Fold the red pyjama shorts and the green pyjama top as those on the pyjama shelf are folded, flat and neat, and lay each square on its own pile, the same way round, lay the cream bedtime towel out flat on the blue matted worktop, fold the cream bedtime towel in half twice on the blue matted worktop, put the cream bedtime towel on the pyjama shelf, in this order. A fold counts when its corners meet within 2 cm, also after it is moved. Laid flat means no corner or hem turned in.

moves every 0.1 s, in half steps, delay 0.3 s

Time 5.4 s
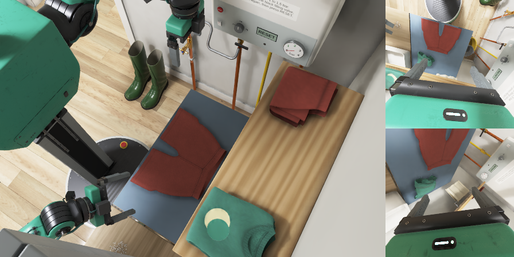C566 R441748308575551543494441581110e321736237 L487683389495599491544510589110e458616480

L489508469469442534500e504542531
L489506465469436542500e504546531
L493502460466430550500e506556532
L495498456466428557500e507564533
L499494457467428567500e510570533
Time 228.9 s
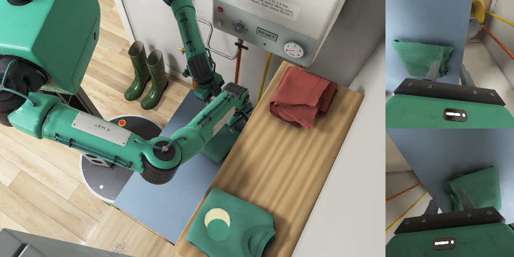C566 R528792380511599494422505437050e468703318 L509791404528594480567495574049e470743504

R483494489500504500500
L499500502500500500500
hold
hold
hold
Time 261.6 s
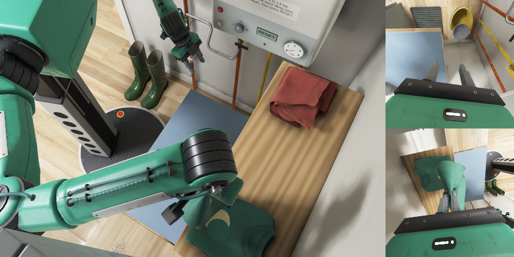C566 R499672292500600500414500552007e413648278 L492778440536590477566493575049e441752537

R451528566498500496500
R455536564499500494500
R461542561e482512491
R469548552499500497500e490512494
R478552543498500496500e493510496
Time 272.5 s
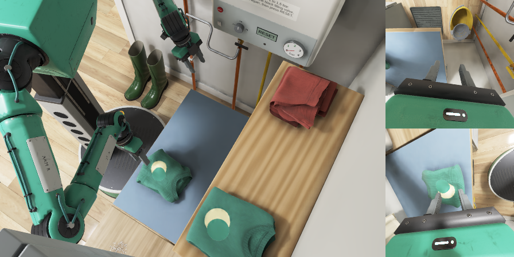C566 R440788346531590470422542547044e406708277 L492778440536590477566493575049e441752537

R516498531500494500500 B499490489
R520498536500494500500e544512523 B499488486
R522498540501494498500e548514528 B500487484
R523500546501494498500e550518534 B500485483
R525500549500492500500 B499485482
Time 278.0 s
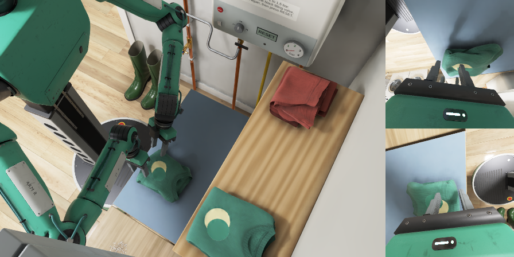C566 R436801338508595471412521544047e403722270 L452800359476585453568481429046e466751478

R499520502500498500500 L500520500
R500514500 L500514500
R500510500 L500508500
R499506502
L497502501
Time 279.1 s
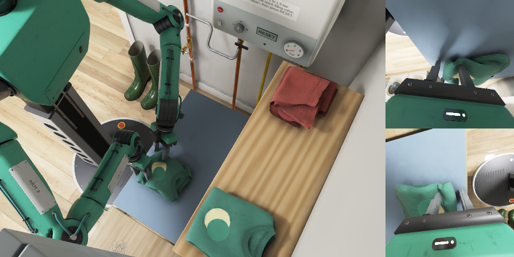C566 R436809338509595471412521543047e403725272 L452809359477585452568479429046e463754477

R507500497500500500494 L505502492498500499493
R507500497 L505504492
R505502496499500497494 L504504493498500499493
R505502496 L504504493
R505502496498500499493 L503502495499498497493
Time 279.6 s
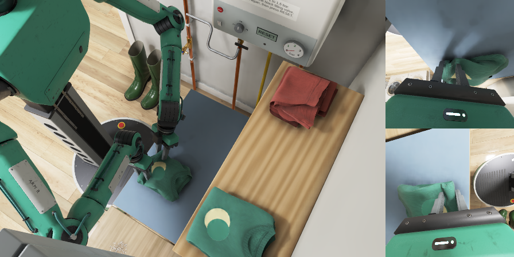C566 R438810337509595471412521543029e403725272 L453809357477585452568479429029e463754476

R505500496 L504504493
R504502498501500498494 L502504497498500499494
R504502498 L502504497
R504502498498500499495 L501506498498500499495
L502504497
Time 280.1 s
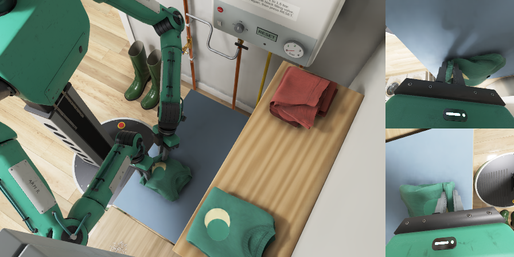C566 R439810337510595470412523543012e404724272 L455809356478584451568477430012e464754475

R501504498
L503506499
R499502497501500498500
hold
L501506498
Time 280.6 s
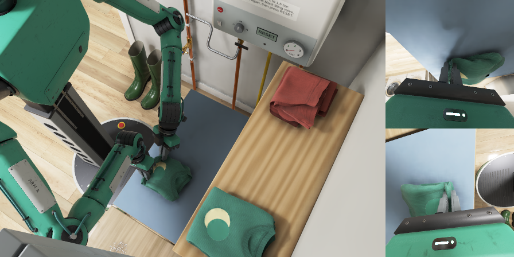C566 R440810336511595469413524542008e404724272 L455809355478584450567476430008e464754475

R501504498
hold
hold
R503486495499504502500 L507488497501498498500
R511468490 L510472495503496499500
R514460490501504503500 L513460491502494501500
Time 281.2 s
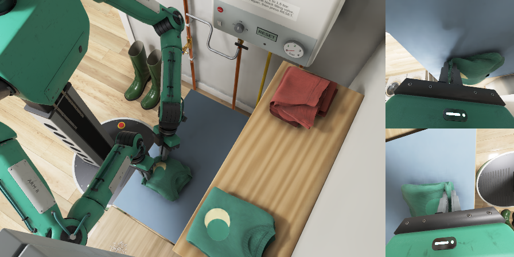C566 R440810336511595470413524542008e404724272 L455809355478584450567476430008e464754475

R511458490503506502500 L510456492502494501500
R510456492502506501500 L509454494502496501500
R510456492501504503500 L508454495502496501500
R515456491501504503500e508472491 L512454493502494501500
R516456489501504503500e508470491 L514456492501492503500
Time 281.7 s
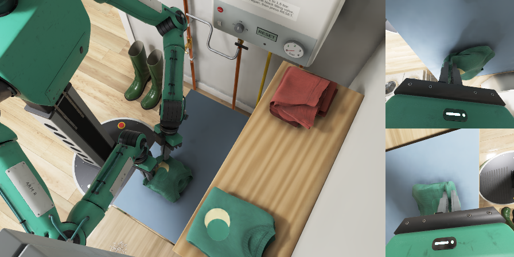C566 R443801334508595471414522546008e404721270 L458801353479585451570478432007e466752474

R516456489501504503500e506470490 L515456491501492503500
R515456488501504503500 L516456489502492501500
R515456488502504501500 L515456491502492501500
R516454489502504501500 L515454491502492501500
R514454490501504503500 L514454492502492501500
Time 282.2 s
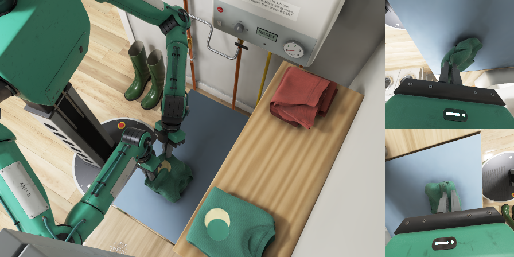C566 R447790331505596471415519549008e405713267 L462790351480585451575480436007e470749472

R513454491 L512454493501492503500
R513454491 L509454496501492503500
R510452492 L508452495500492500500
R509450494 L505450496500494500500
R508452495 L505450496500494500500
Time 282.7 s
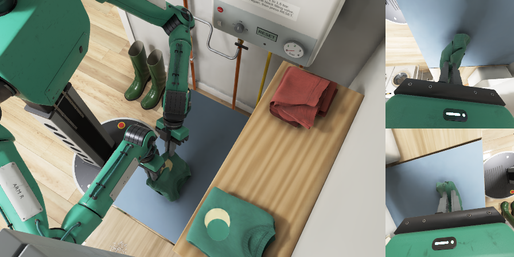C566 R451778328503596472416517552008e405707264 L466778349482585451579482442007e473746468

R508450495 L507450497500494500500
R505448496e506468494 L506450499500494500500
R505448496500498500500 L503446499500494500500
R504452498 L500450500500494500500
R503468499 L500468500
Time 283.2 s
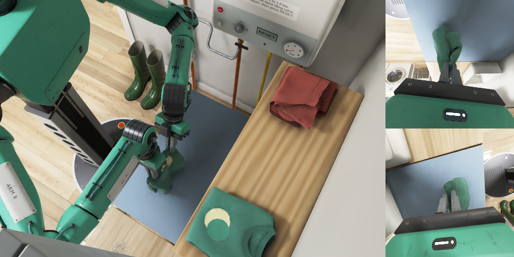C566 R454765326503596472416517552008e406701262 L468765348485585450583483447007e477742465

hold
L499498502
hold
hold
hold
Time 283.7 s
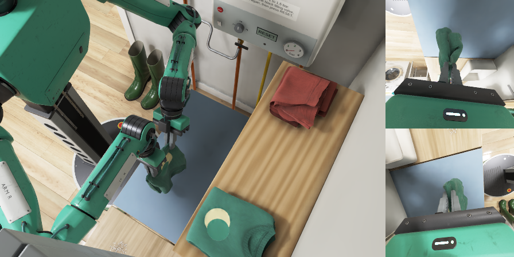C566 R455757325503596472416517551008e406695261 L468757347487585450584483449007e480739463

hold
hold
hold
hold
hold
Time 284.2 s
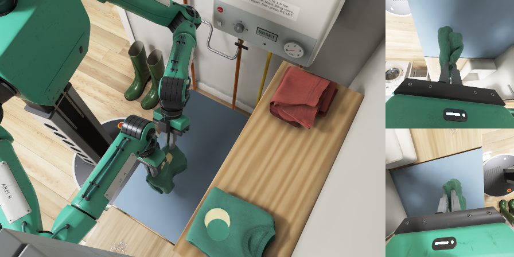C566 R455757325503596472416517551008e406695261 L468757347487585449584483449007e480739463

hold
hold
hold
hold
hold
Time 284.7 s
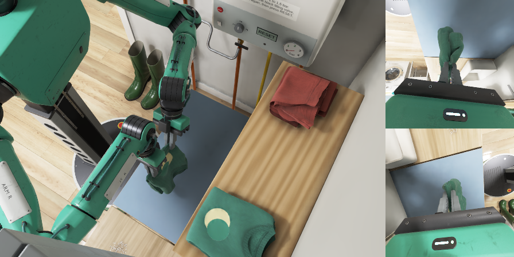C566 R455757325503596472416517551008e406695261 L468757347487585449584483449007e480739463

hold
hold
hold
hold
hold
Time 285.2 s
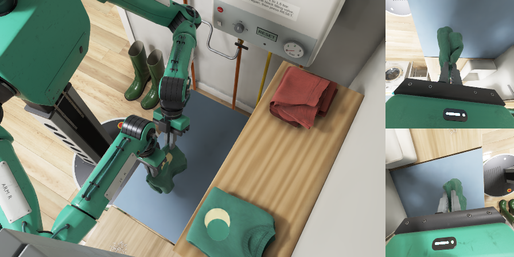C566 R455757325503596472416517551008e406695261 L468757347487585450584483449007e480739463

hold
hold
hold
hold
hold
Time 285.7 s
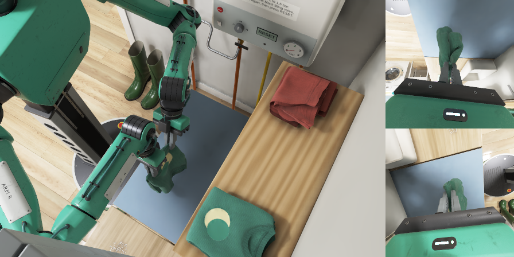C566 R455757325503596472416517551008e406695261 L468757347487585450584483449007e480739463

hold
hold
hold
hold
hold
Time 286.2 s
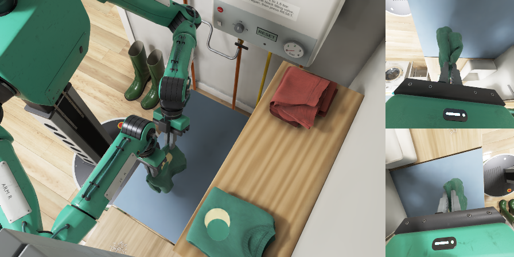C566 R455757325503596472416517551008e406695261 L468757347487585449584483449007e480739463

hold
hold
hold
hold
hold
hold
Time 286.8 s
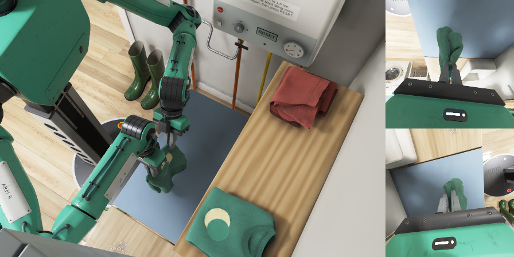C566 R455757325503596472416517551008e406695261 L468757347487585449584483449007e480739463

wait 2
R501472491495500492500 L503472492495500492500
R506446483491500487500 L507446481492500486500
R508434477491500485500 L508434477489500484500
R508434477491500485500 L508434477489500484500
R508436477489500484500 L508436477489500484500
R511436476489500484500 L510436478491500485500
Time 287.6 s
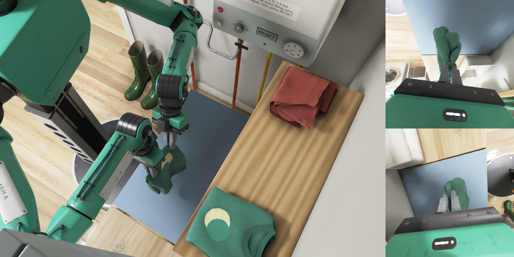C566 R456750322509594468417524550008e405692260 L470750344492584446583476450007e481737461

R511436476491500485500 L511436476491500485500
R511434479491500485500e491444492 L511434476489500484500
R511434476489502484500e492432495 L511436476489500484500
R510434478489500484500e487448494 L511434479489500484500
R510432478491500485500e484462495 L511430476491500485500
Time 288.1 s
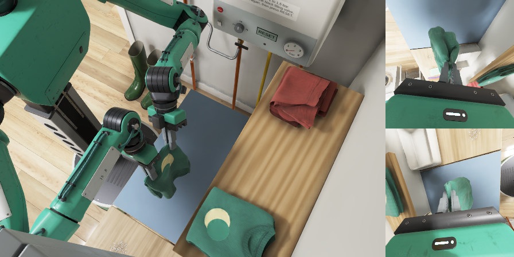C566 R459733315523589461422541547008e401684257 L472733338504579439578459453007e486730454

R511430476491500485500e481470493 L510430478491500485500
R511426476490500486500e483466494 L511426476491500485500
R509422475491500487500e478464493 L509422475492500486500
R509420475491500487500e474446496 L509420475491500487500
R511420476491500485500e473442497 L508422477490500486500
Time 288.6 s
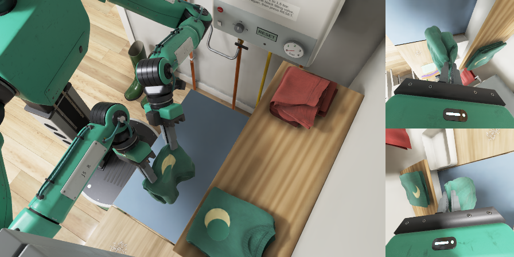C566 R462715309535581453429555543008e397670255 L476715331515572432571445457007e490722447

R510422478491500485500e477456499 L510424478490500486500
R511428479491502487500 L512426477492500486500
R515432476491502487500 L515432476492498486500
R518442476491500487500 L518442476491500487500
R521452475491500485500 L519452477490500486500
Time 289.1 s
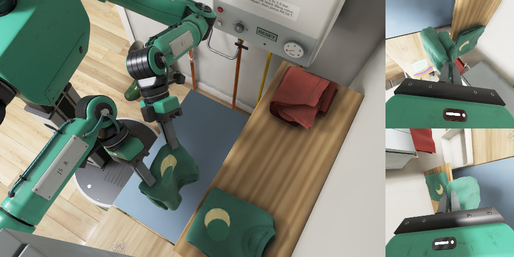C566 R465693301545572447437568538008e389656253 L479693323524564427563432462007e493708436

R522460476491500485500 L524460477490500486500
R527468477492500490500 L527470477493500488500
R532474475494500494500 L532476475495500492500
R537480471497500493500 L537480471496500495500
R542482468497500493500e500498500 L543482470496500495500
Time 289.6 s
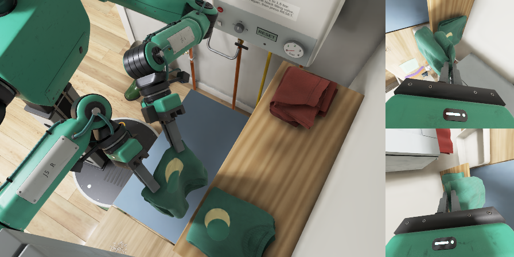C566 R471681293552562442445577533008e386654253 L485681315531555423554423467007e494701431

R547482464496500495500 L548482466496500495500
R550482463496500495500 L549482465496500495500
R554486463496500495500 L554486463496500495500
R556488460496500495500 L558488461496500495500
R560492458495498492500 L561490460496500495500
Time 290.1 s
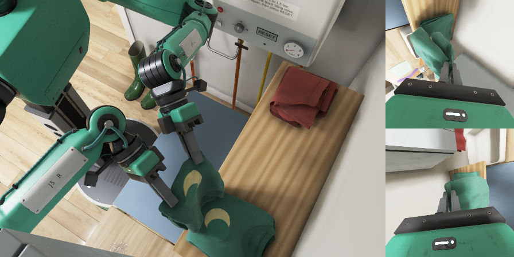C566 R484677284555558440449580531008e387654253 L497677306533552421551420469007e494697427

R558494461 L558492461497500493500
R536496478498500496500 L536496478
hold
hold
hold
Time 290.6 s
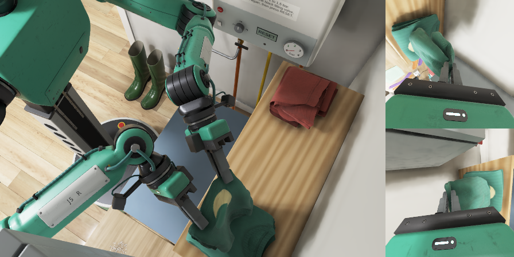C566 R498675273557555439452582529008e390656254 L511675295535549420548417470007e492693422

hold
L501498503
hold
hold
hold
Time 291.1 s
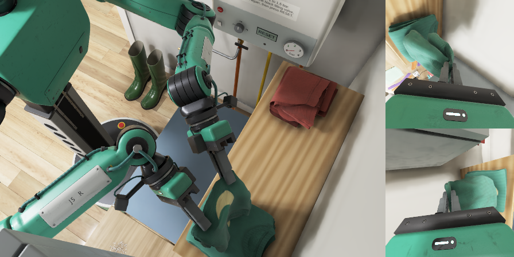C566 R498675273558554439452583529008e391656254 L512675296536549420548417471007e492693421

hold
hold
hold
hold
hold
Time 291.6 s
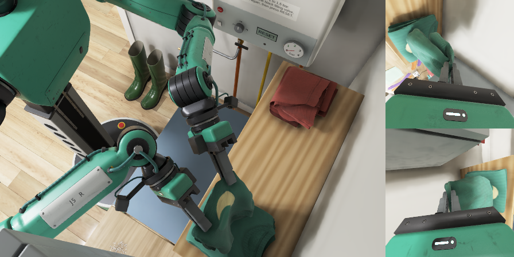C566 R498675273557554439452583529008e391656254 L512675296536549420548417471007e492693421

hold
hold
hold
hold
hold
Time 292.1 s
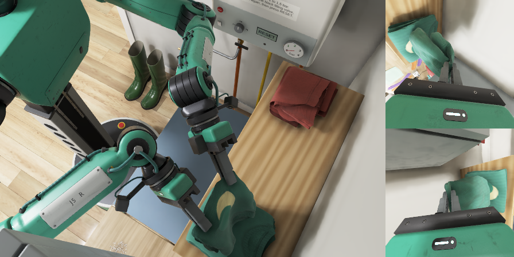C566 R498675273557554439452583529008e391656254 L512675295536549420548417471007e492693421

hold
hold
hold
hold
hold
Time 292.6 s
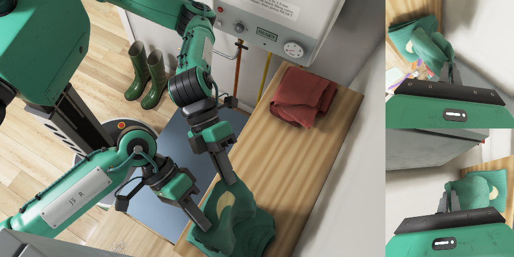C566 R498675273557554439452583529008e391656254 L512675295536549420548417471007e492693421

hold
hold
hold
hold
hold
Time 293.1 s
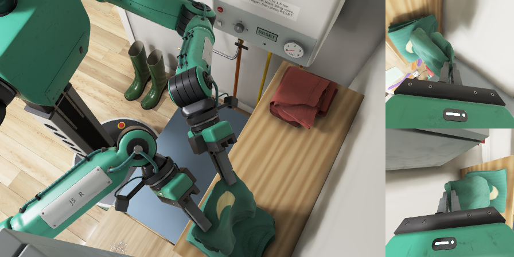C566 R498675273557554439452583529008e391656254 L512675295536549420548417471007e492693421

hold
hold
hold
hold
hold
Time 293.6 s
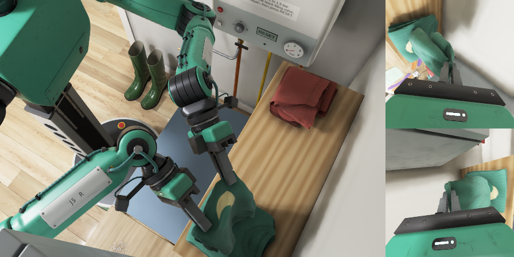C566 R498675273557554439452583529008e391656254 L512675295536549420548417471007e492693421

hold
hold
hold
hold
R521496490 L520496491
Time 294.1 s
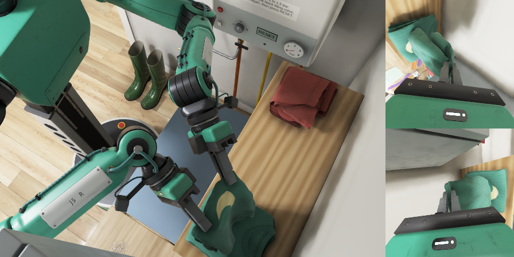C566 R498675273557554439452583529008e391656254 L512675295536549420548417471007e492693421

R541496476 L541496476
R550498470 L550498470
R549500472 L546500472
R542496475 L543496477
R537494479 L537494479
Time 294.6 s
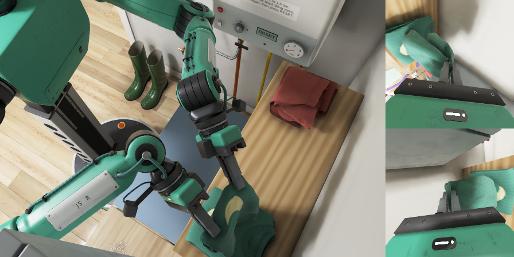C566 R504675270557555439452583529008e393656255 L518675292535549420548417470007e491691419

R533494481 L535494482
R533498481 L532498483
R533500481 L534498484
R533500481 L532500483
R530502483 L531502484
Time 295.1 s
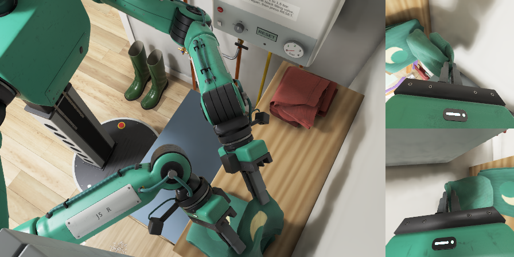C566 R516675262557555439452583529008e399657257 L529675284535549420548417471007e488686412

R527504484 L526504486
R519506489 L520504491
R512506496 L512506496
R503508502 L503510502
R497512505e503502502 L494512506
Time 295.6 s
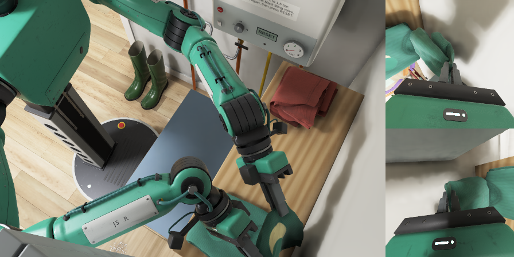C566 R524676256557555439452583529008e405659260 L538676279535549420548417471007e484682405

R490514508 L489514510
R486516510 L485518512
R480518513 L479518515
R473518516 L474518519
R468518520 L467518522
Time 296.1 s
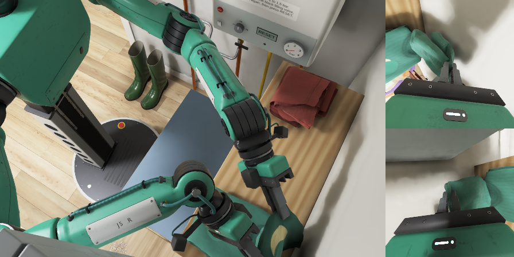C566 R525680256558554439453583529008e405659260 L538680279536549420548417471007e484683404

R466518523 L465518525
R468518525 L467520522
R470520521 L471520519
R473520516501500503500 L472518518499500502500
R473520516 L472520518501500503500
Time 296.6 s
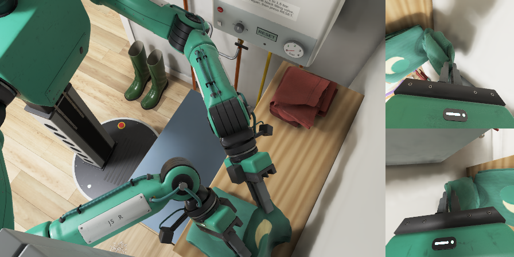C566 R517686261558554439453583529008e401662257 L531686283536549420548417471007e487691410

R475518517 L474520519
R475518517502500501500 L475518517
R474520519e497504498 L475520517502500501500
R475520517501500503500 L475520517501500503500
R476520515501500503500 L475520517501500503500
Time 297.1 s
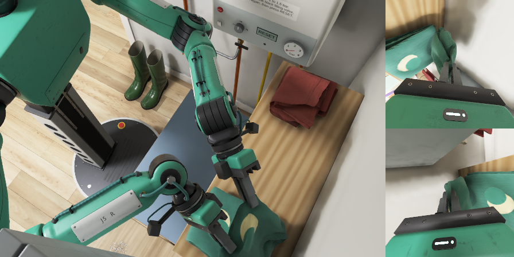C566 R511692264557555439451582529008e397664255 L524692287535549421549418471007e488698415

R478522517502500504500 L477522518502500504500
R478520517 L478520517
R479518515501500503500 L479520515
R486510510 L485512512502502501500
R494502506
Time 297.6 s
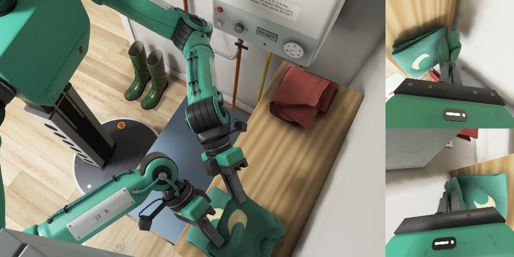C566 R505698268556558440449580531008e394666253 L518698290534551421551420469007e488704419

L498498503500500500500
hold
hold
hold
hold
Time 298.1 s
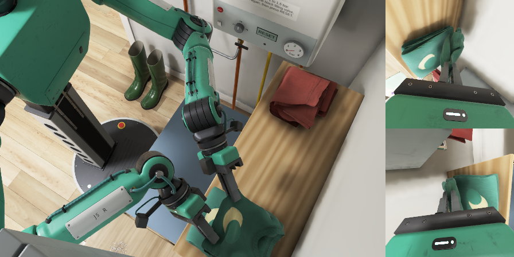C566 R502700269555559441448580531008e393667253 L516700292533552422551420469007e488706421

R498496506 L498496506
hold
L498496506
hold
R498496503
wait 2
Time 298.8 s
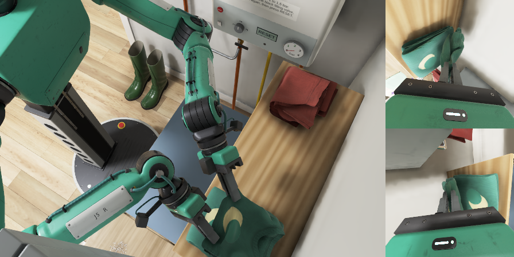C566 R502700270555559441448580531008e393667253 L516700292533552422551420469007e489706421

R490508508 L490506508e502502504
R483518513 L483516513
R479522515 L480522516
R481520514 L480520516
R481520514 L480520513
R481520514e498504499 L483520513
R483520513 L483522513
